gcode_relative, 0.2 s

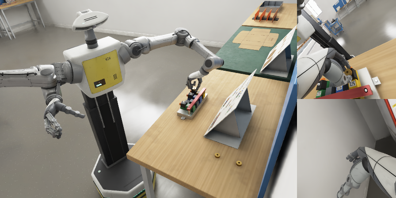R 530 -323 427, 85 42 -31, 48 -86 17, 104, tips 9 -10 133, 25 112 135, 7 113 135, -11 113 131. L 335 534 94, 0 0 -100, 84 54 0, 21, tips 15 -31 134, 26 -68 135, 6 -69 134, -11 -44 65. Base. Camera 1237 -405 935, -70 43 -57, 59 80 -11

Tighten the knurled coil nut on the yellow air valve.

T1 G91 G1 X-0.4 Y-0.1 Z0.1
T2 G91 G1 X0.5 Y0.3 Z0.3 A-0.2 B-0.2 C-0.6 S21.9
T2 M100 (thumb) -0.2 1.2 0.2
T2 M100 (index) 0.3 -1.4 0.6
T2 M100 (middle) 0.0 -1.4 0.6
